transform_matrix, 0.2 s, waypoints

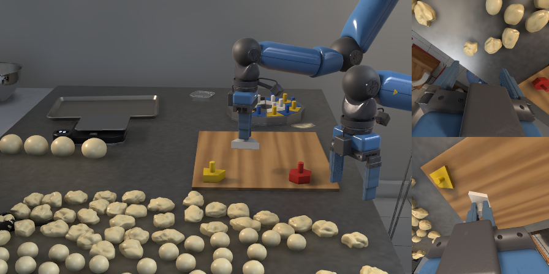R 600 -240 113, 0 0 -100, -69 -72 0, 14. L 591 179 122, 0 0 -100, 0 -100 0, 94. Base. Camera 1429 1078 644, -45 -83 -33, -88 47 0
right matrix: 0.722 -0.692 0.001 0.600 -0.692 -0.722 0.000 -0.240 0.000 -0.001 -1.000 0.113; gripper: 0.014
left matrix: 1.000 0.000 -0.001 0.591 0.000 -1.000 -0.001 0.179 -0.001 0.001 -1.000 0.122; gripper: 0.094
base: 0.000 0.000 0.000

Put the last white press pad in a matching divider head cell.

right matrix: 0.685 -0.729 0.001 0.567 -0.729 -0.685 0.000 -0.285 0.000 -0.001 -1.000 0.114; gripper: 0.007
left matrix: 1.000 0.000 0.000 0.591 0.000 -1.000 0.000 0.178 0.000 0.000 -1.000 0.122
